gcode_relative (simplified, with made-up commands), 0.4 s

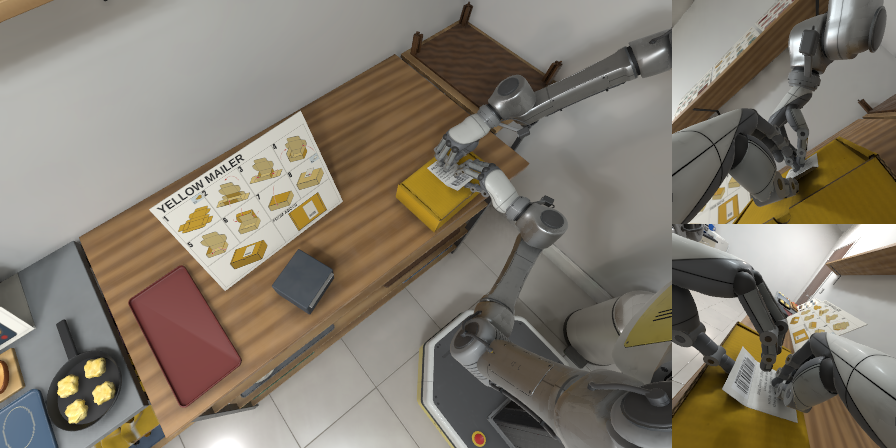R 608 -112 87, 4 26 -96, 18 95 26, 0, tips 19 50 131, 26 58 136, 7 57 134, -12 55 131. L 542 -113 106, 75 6 -66, -65 -5 -76, 32, tips 14 -23 134, 25 -71 136, 7 -71 135, -11 -71 131. Base. Camera 311 450 916, 37 -22 -90, -59 -80 -5

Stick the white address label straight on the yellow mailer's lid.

T1 G91 G1 X0.0 Y0.0 Z0.0 A0.0 B0.0 C0.0 S0.5
T1 M100 (thumb) 0.1 1.0 0.1
T1 M100 (index) -0.2 -1.4 -0.3
T2 G91 G1 X-14.5 Y-0.8 Z-1.0 A-1.3 B15.1 C-0.1 S38.7
